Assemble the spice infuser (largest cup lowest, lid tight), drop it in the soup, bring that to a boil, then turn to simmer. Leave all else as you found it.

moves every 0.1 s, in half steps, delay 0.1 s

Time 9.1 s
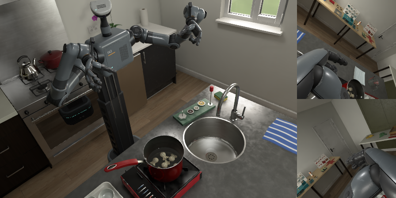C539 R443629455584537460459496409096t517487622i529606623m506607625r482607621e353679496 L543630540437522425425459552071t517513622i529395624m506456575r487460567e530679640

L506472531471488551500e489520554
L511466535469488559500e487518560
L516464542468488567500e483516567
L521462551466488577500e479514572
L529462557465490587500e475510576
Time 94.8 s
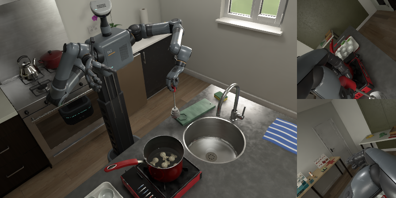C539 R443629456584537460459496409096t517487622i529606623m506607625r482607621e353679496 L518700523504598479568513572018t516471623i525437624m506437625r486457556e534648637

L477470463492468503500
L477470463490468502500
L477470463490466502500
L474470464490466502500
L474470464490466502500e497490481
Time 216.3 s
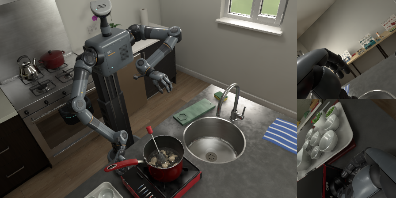C539 R438787442560527425424548457022t517528623i525566625m506566624r487540567e376697496 L506700519540584464436554554050t517487623i527421624m506420625r487460567e531656616

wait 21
Rt500500501
hold
hold
hold
hold
hold
Rt500499499
hold
hold
hold
hold
Rt501500500
hold
hold
hold
hold
Rt500500501
hold
hold
hold
hold
hold
hold
hold
Rt500499499
hold
hold
hold
hold
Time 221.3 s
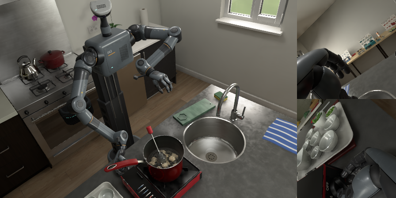C539 R438787442560527425424548457022t517527624i525566625m506566624r487540567e376697496 L506700519540584464436554554050t517487623i527421624m506420625r487460567e531656616

hold
hold
Rt499500501
hold
hold
hold
hold
hold
hold
hold
Rt501500500
hold
hold
hold
hold
hold
Rt500500499
hold
hold
hold
hold
hold
hold
Rt500500501
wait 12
Rt500499499
hold
hold
hold
Rt500500501
hold
hold
hold
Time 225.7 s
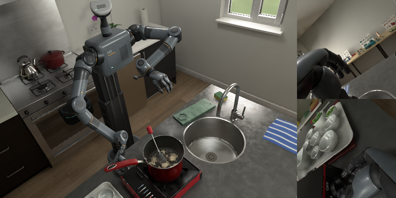C539 R438787442560527425424548457022t517528624i525566625m506566624r487540567e376697496 L506700519540584464436554554050t517487623i527421624m506420625r487460567e531656616

hold
hold
hold
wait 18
Rt501500499
hold
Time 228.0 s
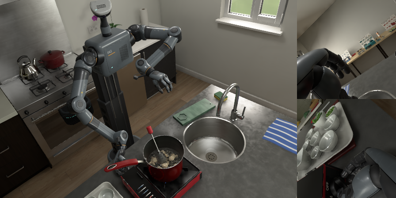C539 R438787442560527425424548457022t517528624i525566625m506566624r487540567e376697496 L506700519540584464436554554050t517487623i527421624m506420625r487460567e531656616

hold
hold
hold
Rt500500501
hold
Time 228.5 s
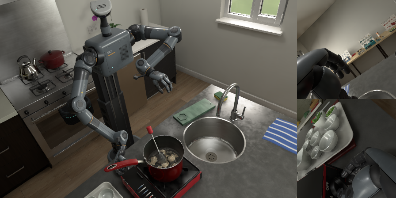C539 R438787442560527425424548457022t517528624i525566625m506566624r487540567e376697496 L506700519540584464436554554050t517487623i527421624m506420625r487460567e531656616

hold
Rt499499500
Rt499499500
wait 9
Rt500499501
hold
hold
hold
hold
Rt500499500
hold
hold
Rt500499499
hold
hold
hold
hold
hold
hold
Rt501500501
hold
hold
hold
hold
hold
hold
hold
Rt499500500
hold
hold
hold
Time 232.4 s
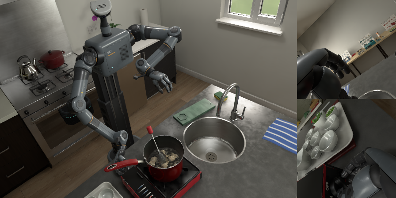C539 R438787442560527425424548457022t516528623i525566625m506566624r487540567e376697496 L506700519540584464436554554050t517487623i527421624m506420625r487460567e531656616

hold
R500500500t500500499
hold
hold
hold
hold
Rt500500501
hold
hold
hold
hold
hold
hold
Rt501500500
hold
hold
hold
hold
Rt500499499
hold
hold
hold
Rt500500501
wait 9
Rt500501500
hold
hold
hold
hold
hold
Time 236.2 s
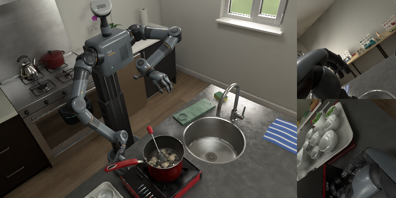C539 R438787442560527425424548457022t517528623i525566625m506566624r487540567e375697496 L506700519540584464436554554050t517487623i527421624m506420625r487460567e531656616

Rt500500499
hold
hold
Rt500499500
hold
hold
Rt500500501
hold
hold
hold
hold
hold
hold
Rt500499500
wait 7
Rt500500499
hold
hold
hold
Rt500500501
hold
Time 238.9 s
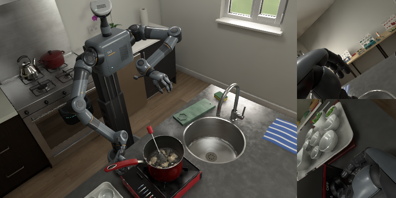C539 R438787442560527425424548457022t517528623i525566625m506566624r487540567e376697496 L506700519540584464436554554050t517487623i527421624m506420625r487460567e531656616

hold
hold
hold
hold
hold
Rt500499500
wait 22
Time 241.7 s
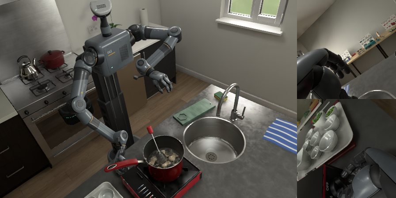C539 R438787442560527425424548457022t517527624i525566625m506566624r487540567e375697496 L506700519540584464436554554050t517487623i527421624m506420625r487460567e531656616

hold
hold
hold
hold
hold
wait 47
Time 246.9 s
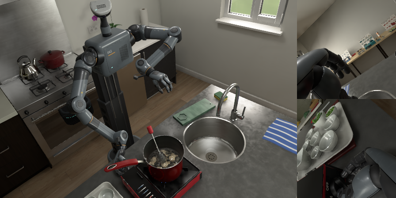C539 R438787442560527425424548457022t517527624i525566625m506566624r487540567e375697496 L506700519540584464436554554050t517487623i527421624m506420625r487460567e531656616

hold
Rt500499499
hold
Rt500499500
Rt500500501
hold
Rt500501500
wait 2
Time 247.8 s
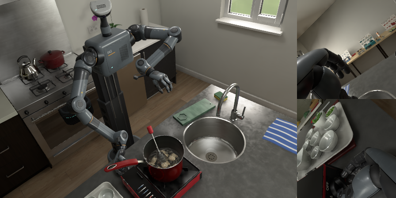C539 R438787442560527425424548457022t517528623i525566625m506566624r487540567e376697496 L506700519540584464436554554050t517487623i527421624m506420625r487460567e531656616

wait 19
Rt500500501
hold
hold
hold
hold
hold
hold
Rt500499499
hold
hold
hold
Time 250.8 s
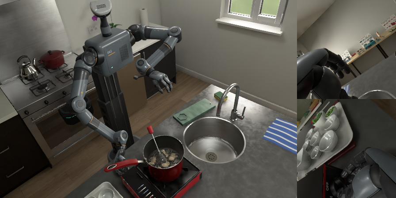C539 R438787442560527425424548457022t517527623i525566625m506566624r487540567e375697496 L506700519540584464436554554050t517487623i527421624m506420625r487460567e531656616

hold
hold
hold
hold
hold
hold
hold
Rt500500501
hold
hold
hold
Rt500500499
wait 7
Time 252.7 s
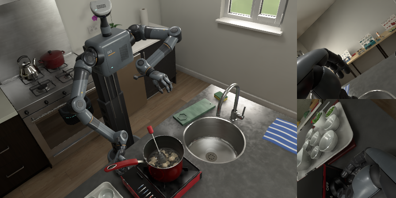C539 R438787442560527425424548457022t517527623i525566625m506566624r487540567e376697496 L506700519540584464436554554050t517487623i527421624m506420625r487460567e531656616

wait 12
Rt500504500i500495500m500496500
hold
Rt500501500i500495500m500495500
Rt500498500i500495500m500495500
Ri500495500m500495500 L500500500
Ri500495500m500495500
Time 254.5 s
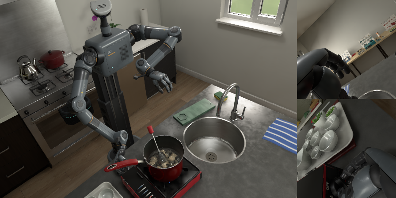C539 R438787442560527425424548457014t517528623i525559625m506559624r487540567e376697496 L506700519540584464436554554050t517487623i527421624m506420625r487460567e531656616

Ri499495500m500495500
Ri500497500m500499500
Rt501513497i500494497m500495497r500500499
Rt503525492i499489494m500490494r500500497
Rt504533487i499484492m500486492
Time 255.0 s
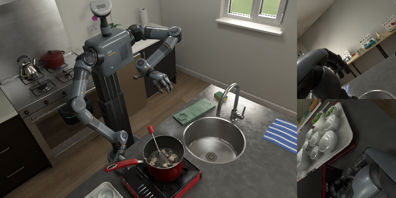C539 R438787442560527425424548457012t517527623i524555625m506556625r487540566e375697496 L506700519540584464436554554050t517487623i527421624m506420625r487460567e531656616

Rr500500497
R500500500507504494500t504533487i499482493m500484492r500500497
R502500501515508485500r500500497
R502500501526512472500r500500497
R502500501537516462500
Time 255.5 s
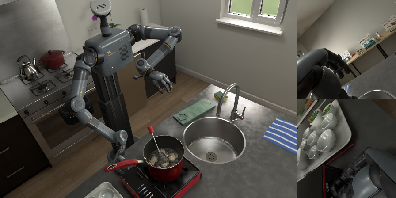C539 R438787442560528425427557463010t514529623i524554625m506556625r487541561e373694495 L506700519540584464436554554050t517487623i527421624m506420625r487460567e531656616

R503500499545520454500t507533486r500501497
R503500499545522452500
R505500498543522449500t509533486i499484492m500482489r500501498
R505502498541522448500
R503502497541522448500
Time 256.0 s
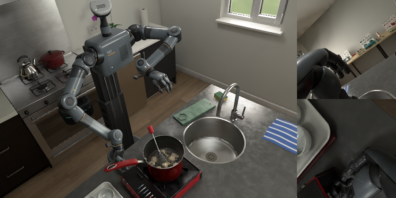C539 R438787442560529426454589497011t513529623i524555625m506557625r487542557e364689495 L506700519540584464436554554050t517487623i527421624m506420625r487460567e531656616

R506504496540520445500t509533486m500482490r500501499
R506504496538520445500
R508504497540518445500
R508504497540516445500i498481491m500484492
R506504496538516445500
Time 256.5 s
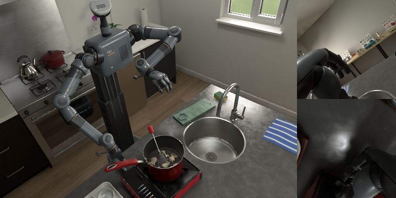C539 R438787443561524424506594534010t515529623i524556625m506555624r486543556e352694504 L506700519540584464436554554050t517487623i527421624m506420625r487460567e531656616

R506504496533514451500t505533486i499482492m500486493
R503504497524510460500
R503504497516506474500
R502502496508504488500
hold
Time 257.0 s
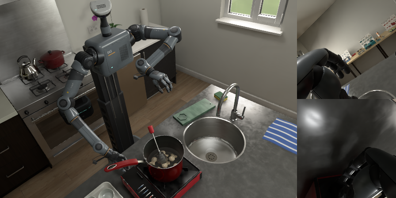C539 R439787443562517423546571553009t514529623i524554624m506554623r486543556e350709519 L506700519540584464436554554050t517487623i527421624m506420625r487460567e531656616

hold
Rt506526492i499488495m500490495
Rt502509498i500496499m500496499
Rt500499500i500501500m500501500
Ri500501500
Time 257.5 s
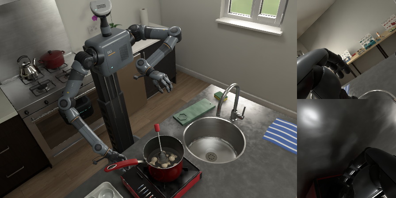C539 R439787443561517423547570553009t514528623i524554624m506554623r486543556e350709519 L506700519540584464436554554050t517487623i527421624m506420625r487460567e531656616

Rt500498500i500502500m500502500
R500500500t500497500i500502500m500502500
R490498513t501494500i501508500m500507500r500499502
R474492530t502490500i501513500m500513501r500499505
R463482545505500504500t502496500r500498506
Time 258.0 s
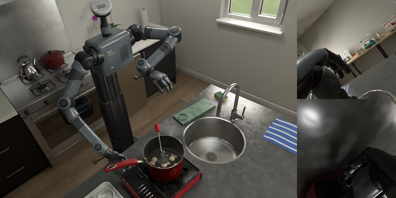C539 R438787443561518423547571553017t514525623i525558625m506558623r486542557e349708520 L507700519540584464436554554050t517487623i527421624m506420625r487460567e531656616

R459470552509500509500t502501500m500507501r500498506
R458454556513498515500r500499505
R458448556517498516500t501503500i500501500r500500504
R466456546516498514500
R477472531511500509500
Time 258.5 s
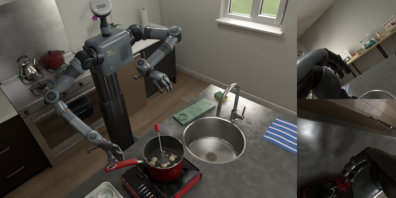C539 R426777458559532426539569561030t516523623i526570625m506569624r487540566e332686517 L506700519540584464436554554050t517487623i527421624m506420625r487460567e531656616

R489486515506500505500
hold
hold
R500500500
hold
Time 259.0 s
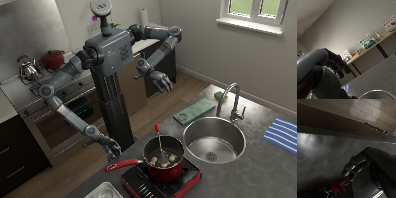C539 R424774461558537427537567564030t516523623i526570625m506570624r487540567e331681515 L507700519540584464436554554050t517487623i527421624m506420625r487460567e531656616

hold
hold
hold
hold
hold
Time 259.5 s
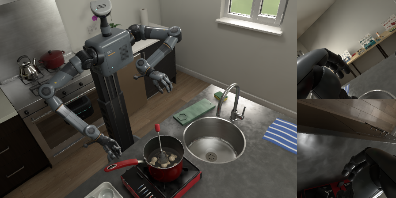C539 R424774461558537427537568564030t516524623i526570625m506570624r487540567e331681515 L507700519540584464436554554050t517487623i527421624m506420625r487460567e531656616

hold
hold
hold
hold
hold
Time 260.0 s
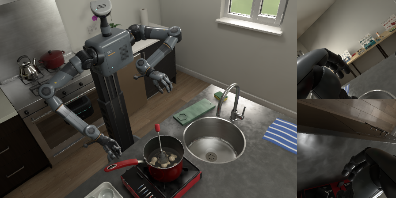C539 R424774461558537427537568564030t516524623i526570625m506570624r487540567e331681515 L507700519540584464436554554050t517487623i527421624m506420625r487460567e531656616

done
